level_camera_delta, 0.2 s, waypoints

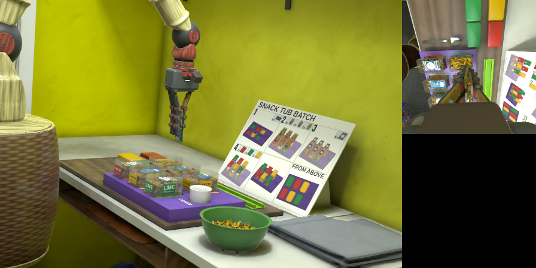R -35 353 1948, 0 100 0, 82 0 57, 1. Base. Camera 1314, 2 18 98, 100 -9 0

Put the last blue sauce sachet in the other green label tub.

R496527501500500500499 B500500500
